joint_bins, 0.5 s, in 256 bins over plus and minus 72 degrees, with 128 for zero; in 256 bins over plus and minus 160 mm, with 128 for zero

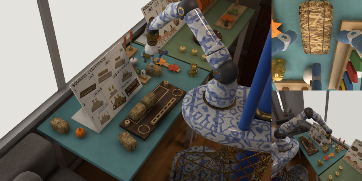R joints 41 51 4 89 -5 40 -78, 468 -325 74, 0 0 -100, 73 69 0, 70, tips 0 -43 146, 37 22 146, -37 21 146. Torso joints 564. Base. Camera 163 1167 1320, 19 -69 -70, -97 -26 -1

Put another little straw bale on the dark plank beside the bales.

128 135 128 127 127 122 128 127 128 128 128 128 128 128 128 128 128 128 128 128 128
